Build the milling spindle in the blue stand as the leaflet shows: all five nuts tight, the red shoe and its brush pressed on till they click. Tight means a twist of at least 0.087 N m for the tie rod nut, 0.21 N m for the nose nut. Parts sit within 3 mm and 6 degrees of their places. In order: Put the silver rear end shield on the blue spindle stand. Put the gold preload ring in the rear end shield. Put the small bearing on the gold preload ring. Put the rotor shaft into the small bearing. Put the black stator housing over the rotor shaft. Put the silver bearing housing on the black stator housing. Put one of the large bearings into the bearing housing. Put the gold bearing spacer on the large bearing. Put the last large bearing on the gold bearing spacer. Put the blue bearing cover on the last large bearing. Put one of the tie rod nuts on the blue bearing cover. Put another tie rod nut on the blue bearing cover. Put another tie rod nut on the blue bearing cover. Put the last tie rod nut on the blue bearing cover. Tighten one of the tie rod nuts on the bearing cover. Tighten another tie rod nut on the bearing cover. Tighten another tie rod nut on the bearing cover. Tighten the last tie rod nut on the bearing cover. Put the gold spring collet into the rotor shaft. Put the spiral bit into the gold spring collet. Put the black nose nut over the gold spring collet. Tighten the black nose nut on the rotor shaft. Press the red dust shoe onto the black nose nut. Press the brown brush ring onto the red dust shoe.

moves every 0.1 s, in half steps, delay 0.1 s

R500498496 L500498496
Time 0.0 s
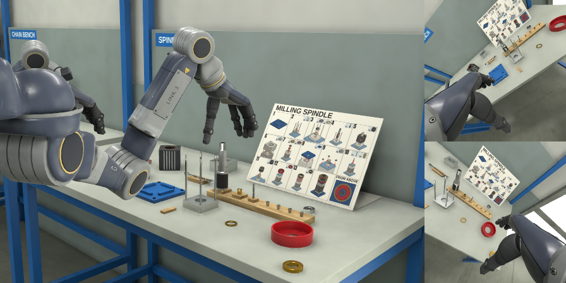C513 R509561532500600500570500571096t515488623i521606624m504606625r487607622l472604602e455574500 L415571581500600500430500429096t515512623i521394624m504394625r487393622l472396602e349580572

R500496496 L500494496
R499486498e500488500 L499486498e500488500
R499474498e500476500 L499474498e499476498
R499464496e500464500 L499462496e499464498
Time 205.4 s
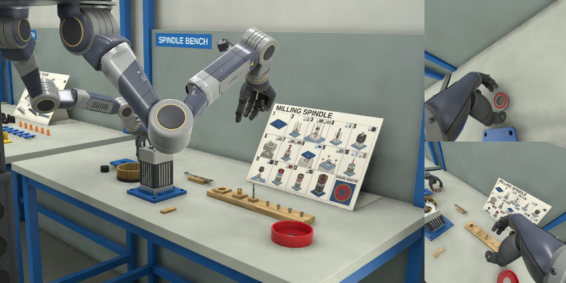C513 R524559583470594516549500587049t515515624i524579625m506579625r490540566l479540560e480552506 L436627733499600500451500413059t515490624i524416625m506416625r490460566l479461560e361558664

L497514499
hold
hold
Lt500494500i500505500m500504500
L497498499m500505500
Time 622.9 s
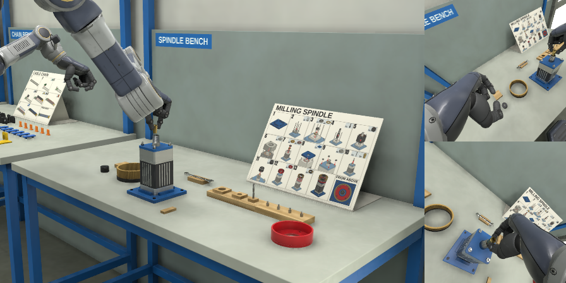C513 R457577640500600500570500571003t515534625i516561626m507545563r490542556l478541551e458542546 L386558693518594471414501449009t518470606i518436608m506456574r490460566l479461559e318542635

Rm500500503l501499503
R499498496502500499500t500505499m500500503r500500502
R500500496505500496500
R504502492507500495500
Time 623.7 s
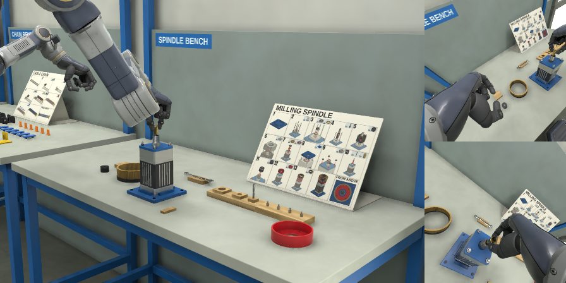C513 R457578639503600506570494571003t515534625i516561626m507544567r490542560l479540554e456544542 L386558693518594471414501449009t518470606i518436608m506456574r490460566l479461559e318542635

hold
hold
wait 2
R502498495
R502500495
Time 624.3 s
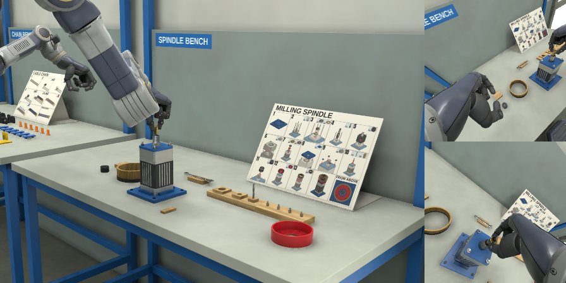C513 R457577639503600506570494571003t515534625i516561626m507544567r490542560l479540554e456544542 L386558693518594471414501449009t518470606i518436608m506456574r490460566l479461559e318542635

hold
hold
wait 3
R499504496
R499508496
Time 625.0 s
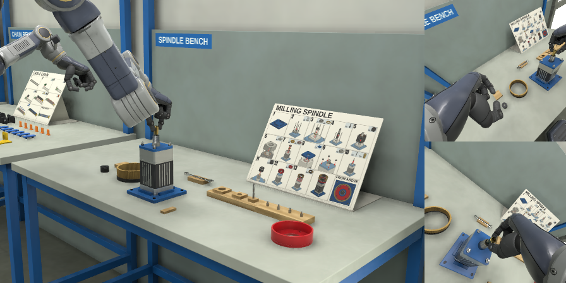C513 R458578639503600506570494571003t515534625i516561626m507544567r490542560l479540554e456545541 L386558693518594471414501449009t518470606i518436608m506456574r490460566l479461559e318542635

R499510496
R501510497
R501512497
R500510496
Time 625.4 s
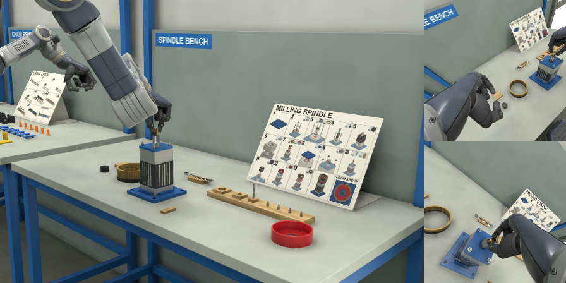C513 R458580639503600506570494571003t515534625i516561626m507544567r490542560l479540554e455545541 L386558693518594471414501449009t518470606i518436608m506456574r490460566l479461559e318542635

R499506496
hold
hold
hold
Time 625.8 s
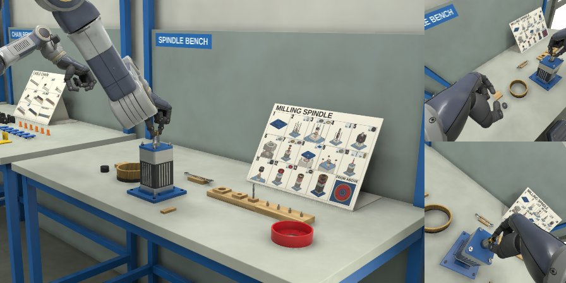C513 R457582639503600506570494571003t515534625i516561626m507544567r490542560l479540554e455545541 L386558693518594471414501449009t518470606i518436608m506456574r490460566l479461559e318542635

Rt501502499i500498499
Rt499500500i500499500
Rt500498500i500501500
Rt500497500i500503500
Rt501496500i500504500
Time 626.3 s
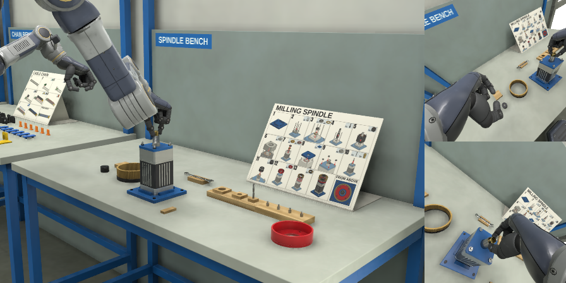C513 R457582639503600506570494571005t515533625i516562626m507544568r490542560l479540554e455545541 L386558693518594471414501449009t518470606i518436608m506456574r490460566l479461559e318542635

Rt500492500i499508500m500500502r500499502l500500501
Ri499505500m500499503r500498503l500500502
Rt500496500m500498504r500498503l500500503
Rm499499504r500499503
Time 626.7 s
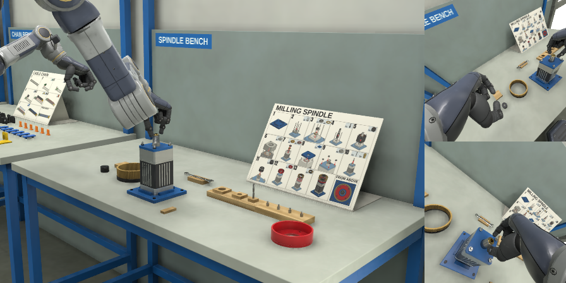C513 R457581639503600506570494571015t515526625i515568626m507544569r490541561l479540555e455545541 L386558693518594471414501449009t518470606i518436608m506456574r490460566l479461559e318542635

hold
Rr500500502l500500502
Rm500501502r500500502
Rl500499501
hold
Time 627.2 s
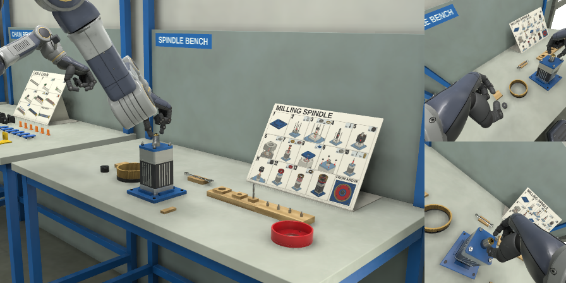C513 R458581639503600506570494571016t515525625i515569626m506544574r490540566l478540559e455545541 L386558693518594471414501449009t518470606i518436608m506456574r490460566l479461559e318542635

Rl500499501
R509490495t500503499i500497499
R522476490500502500500t501508498i501493498m500500498r500501499l501500500
R546482481500506500500t500502500i500498500m500499500r500501500l501500500e517494487
R574506470498508501500t500504499i500496499m500500499r500500499l500500499
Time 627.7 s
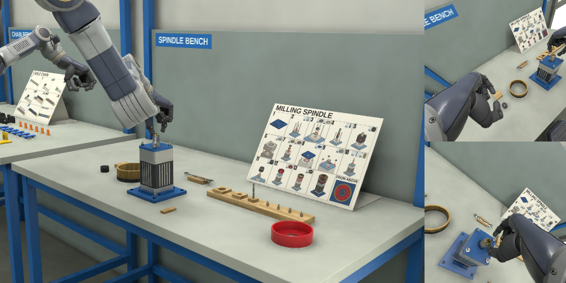C513 R461579638503600506571494571010t516530624i516565624m506544573r490540565l479539559e457545539 L386558693518594471414501449009t518470606i518436608m506456574r490460566l479461559e318542635

R591524464498508501500t500506499i501494499m500500497r500500497l500500497
R597530462498510501500t500501500i500499500m500500501r500500501l500500501
R596532460498510501500m500500501l500500501e508498471
R597532462499510503500t500503499i500497499m500501500r499500500l501500500e514494475
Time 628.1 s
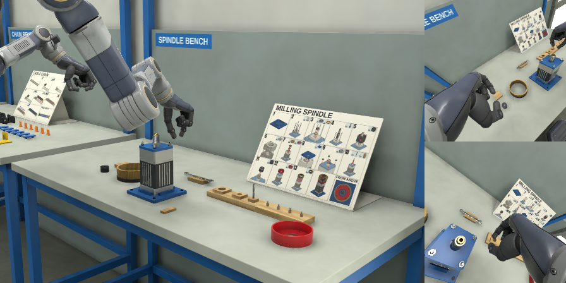C513 R478583632503600504575495566004t516533623i516561624m506543572r490540564l479539558e457545533 L386558693518594471414501449009t518470606i518436608m506456574r490460566l479461559e318542635

R597530462498510501500t500499500i500501500m500500501r500500501l500500501e516492481
R597530462498510501500t500503499i500497499m500500499r500500499l500500499e518490487
R597530464498508501500t500506499i500495499m500500497r500500497l500500498e520486490
R596530464498508501500m500500497r500500497e522484496
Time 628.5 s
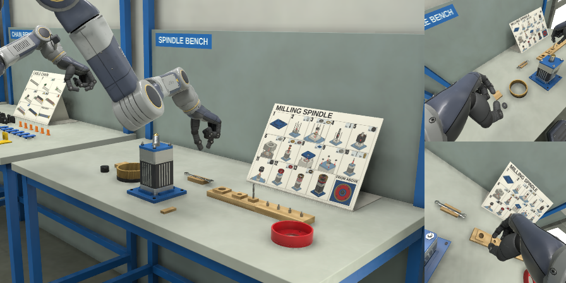C513 R502591623502600502580497560004t516533623i516561624m506543573r490540565l479539559e462543528 L386558693518594471414501449009t518470606i518436608m506456574r490460566l479461559e318542635

R595528462500510500500m500500497r500500497l501501497e526482501
R595530462500510500500t499493502i499506502m500499503r500500502l500500502
R593532463498510501500l500499502
R585534466498508501500
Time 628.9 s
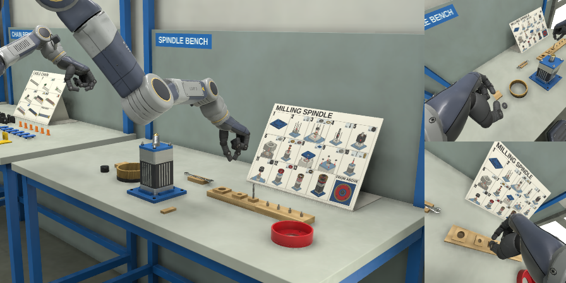C513 R523598615501600501584499554001t515536623i516560624m507543571r490540563l479539557e467539529 L386558693518594471414501449009t518470606i518436608m506456574r490460566l479461559e318542635

R563536474500506500500m500501502r500500502l500500502
R531540486
R507534495
hold
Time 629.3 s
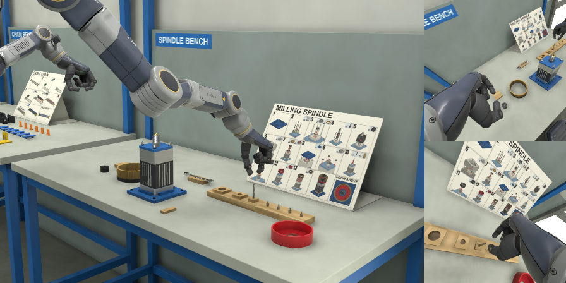C513 R534607611500600500586500551008t515531624i515563625m507543574r490540566l478539560e469537533 L387558693518594471414501449009t518470606i518436608m506456574r490460566l479461559e318542635

hold
hold
hold
hold
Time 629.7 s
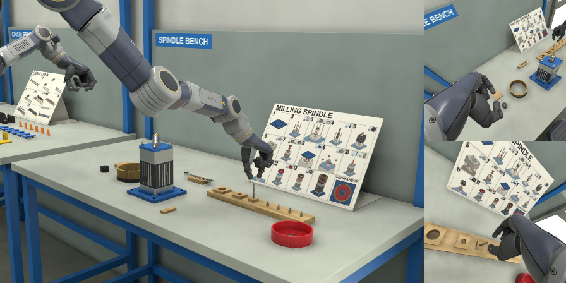C513 R534608611501600500586499551008t515531624i515563625m507544574r490540566l478539560e469537533 L386558693518594471414501449009t518470606i518436608m506456574r490460566l479461559e318542635

R497500499
R496500501
hold
hold
hold
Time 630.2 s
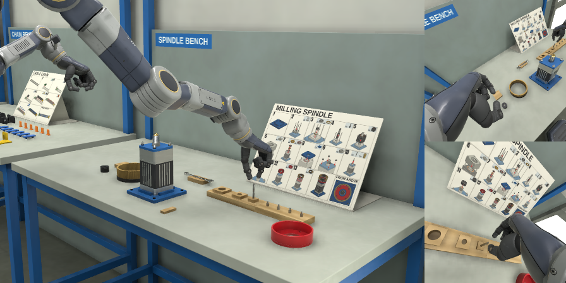C513 R534608611501600500586499551008t515531624i515563625m507544574r490540566l478539560e469537533 L386558693518594471414501449009t518470606i518436608m506456574r490460566l479461559e318542635

R499518496
R497538497501502502500
R497540497
R499530498500500500500
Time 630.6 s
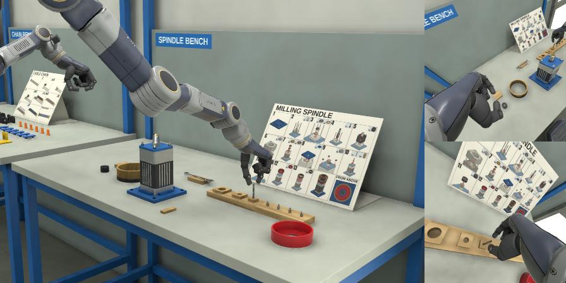C513 R534614611500600500586500551008t515531624i515563625m507544574r490540566l478539560e469537536 L386558693518594471414501449009t518470606i518436608m506456574r490460566l479461559e318542635

R499516498
hold
hold
Rt500505500i500496500
Rt500506500
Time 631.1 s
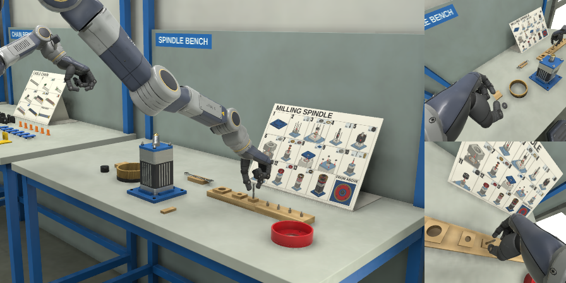C513 R534616611500600500586500551007t515531624i515563625m507544574r490540566l478539560e468537538 L386558693518594471414501449009t518470606i518436608m506456574r490460566l479461559e318542635

Ri500495500
Rt500505500i500495500
Rt500505500i500495500
Ri500495500
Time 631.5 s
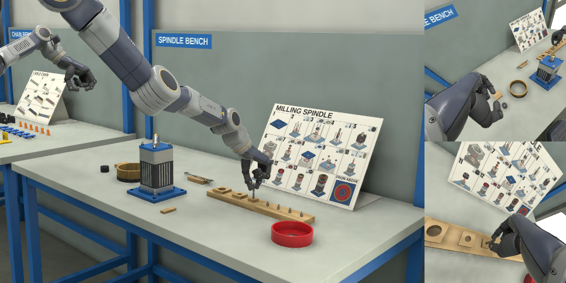C513 R534616611500600500586500551000t515538625i516557626m507544574r490540566l478539560e468537538 L386558693518594471414501449009t518470606i518436608m506456574r490460566l479461559e318542635

Rt500501500i500497500
Rt501505498i501494498m500500499r500500499l501500499
Rt501509496i501491496m500500497r500500497l501500497
hold
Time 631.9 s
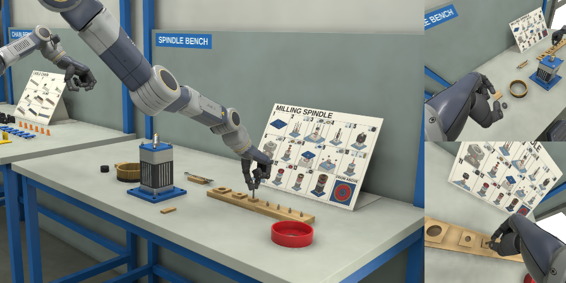C513 R534616611500600500586500551000t515539624i516555626m507544573r490540565l479539559e469537538 L386558693518594471414501449009t518470606i518436608m506456574r490460566l479461559e318542635

Rt501510497i501491497m500500497r500500497l501500497
Rm500500497r500500497l501500497
Rm500500497r500500497
Rm500500497r500500497l500500498
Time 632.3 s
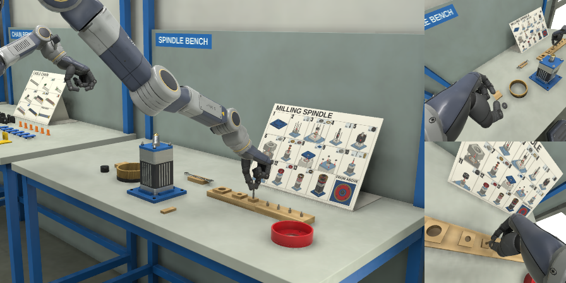C513 R534616611500600500586500551000t515539624i516555626m507544570r491540561l480539555e468537538 L386558693518594471414501449009t518470606i518436608m506456574r490460566l479461559e318542635

Rm500500497r500500497l500500498
R499496498
R499482498m500500497r499501498l500501498
R499464498e509494484
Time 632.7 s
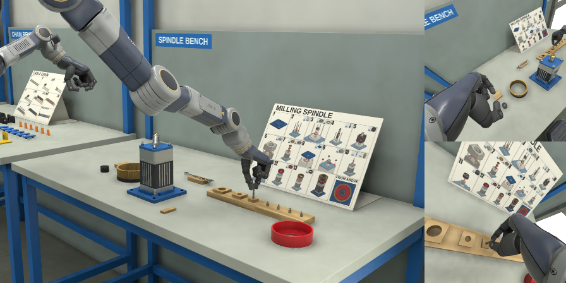C513 R534616611500600500586500551000t515539624i516555626m507544567r491540558l479539553e468537538 L386558693518594471414501449009t518470606i518436608m506456574r490460566l479461559e318542635

R499456496m500500497
R499452496m500501498r500501499l500501499
R497454499
R499460498
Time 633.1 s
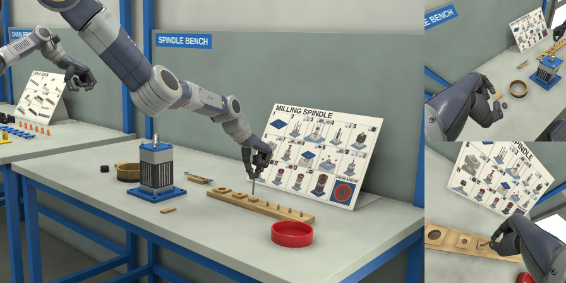C513 R534607611500600500586500551000t515539624i516555626m507545564r490541557l478541552e470536533 L386558693518594471414501449009t518470606i518436608m506456574r490460566l479461559e318542635

R499476498m500500499r500502499l500501499
hold
hold
R479488506
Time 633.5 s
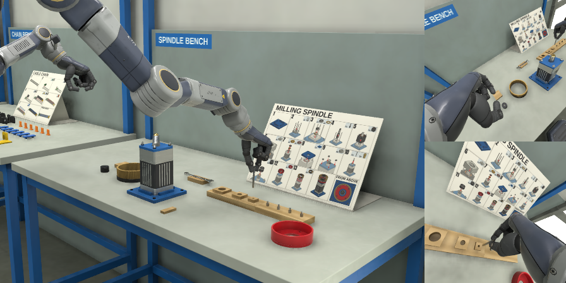C513 R534603611500600500586500551000t515539624i516555626m507545563r490543556l478542551e470536532 L386558693518594471414501449009t518470606i518436608m506456574r490460566l479461559e318542635

R456476514
R436466522
R424460524e486512497
R417456529e487510500
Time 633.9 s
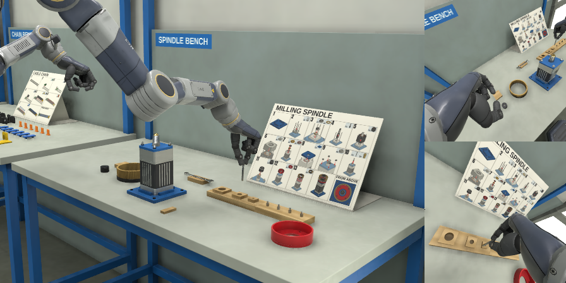C513 R521596616500600500586500551000t515539624i516555626m507545563r490543556l478542551e466539530 L386558693518594471414501449009t518470606i518436608m506456574r490460566l479461559e318542635

R417454529e488508509
R415456530e490506514
R416456532
R413456530
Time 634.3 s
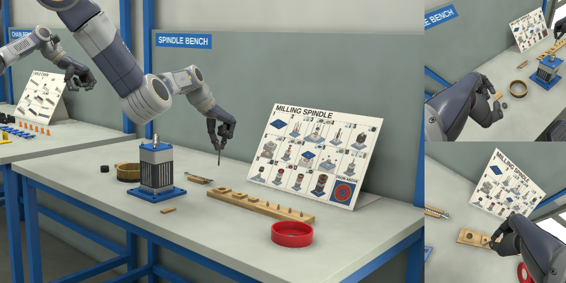C513 R505587622500600500586500551000t515539624i516555626m507545563r490543556l478542551e464541531 L386558693518594471414501449009t518470606i518436608m506456574r490460566l479461559e318541635

R415454530
R415454530
R417452529e507490540
R417454529e508486544
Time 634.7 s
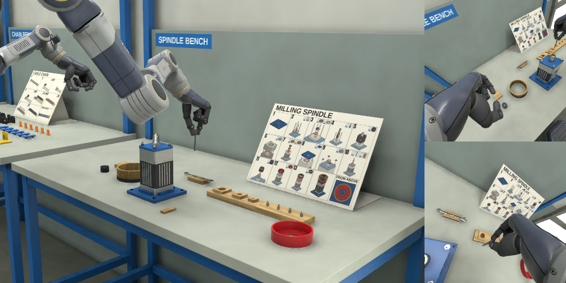C513 R485576630500600500586500551000t515539624i516555626m507545563r490543556l478542551e463541538 L386558693518594471414501449009t518470606i518436608m506456574r490460566l479461559e318542635

R417456529e502484551
R418454531
R419456528
R426462525
